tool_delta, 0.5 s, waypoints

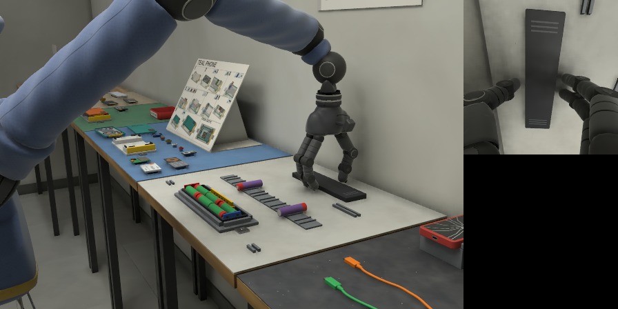R 219 377 1184, -1 100 -1, -90 -1 -43, 72, tips 0 -48 177, 15 46 178, -15 46 178. Base. Camera 402, -1 25 97, 100 3 0

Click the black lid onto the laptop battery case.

R500500503500500500491t500505500i500495500m500495500 B500500500
